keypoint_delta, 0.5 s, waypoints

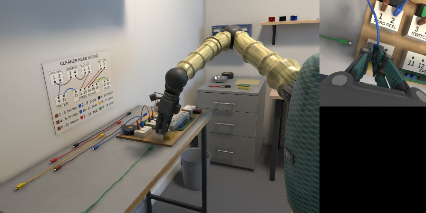R -18 435 1043, -30 94 16, 45 -1 89, 11. Camera 499, -2 31 95, 100 6 0

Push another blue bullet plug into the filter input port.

R498497501509502507499502488
